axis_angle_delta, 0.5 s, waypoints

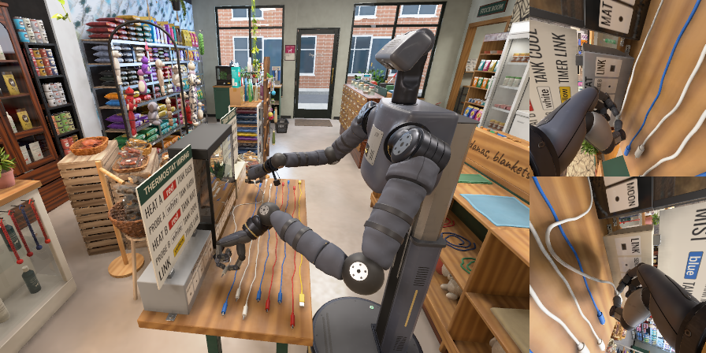R 583 -338 922, 16 -61 -77, 97 25 1, 1, tips 18 35 106, 18 57 107, 6 44 67, -9 40 59, -21 40 54. L 579 294 923, 13 61 -78, -98 20 -1, 1, tips 18 -35 106, 19 -57 108, 6 -43 67, -10 -40 60, -21 -40 54. Base. Camera 388 901 1526, 10 -91 -41, -99 -11 0

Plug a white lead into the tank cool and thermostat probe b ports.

right position: -1.7 11.6 0.6; rotation: -0.01 0.00 1.00 20.6; gripper: 0.0; thumb: 0.1 0.9 -0.4; index: 0.2 -0.9 -0.4; middle: 0.0 0.1 -0.4; ring: -0.1 0.2 -0.3; little: 0.0 0.1 -0.2
left position: -1.7 -1.1 0.6; rotation: 0.03 0.00 -1.00 21.4; gripper: 0.0; thumb: 0.1 -0.9 -0.5; index: 0.2 0.9 -0.5; middle: 0.0 -0.1 -0.4; ring: -0.1 -0.2 -0.3; little: 0.0 -0.2 -0.3
base: 0.0 0.0 0.0
